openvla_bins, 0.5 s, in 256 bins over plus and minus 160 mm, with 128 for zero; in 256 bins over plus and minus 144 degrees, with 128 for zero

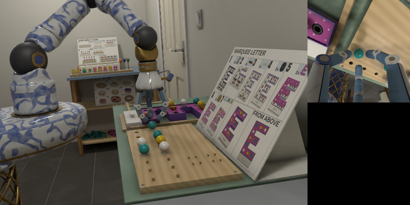R -7 43 999, 8 97 22, 14 21 -97, 36, tips 0 -26 147, 22 13 146, -23 13 146. Base. Camera 304, -7 -97 -21

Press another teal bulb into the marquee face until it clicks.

130 145 132 128 128 128 47 128 132 128 125 126 128 131 127 128 128 128 128
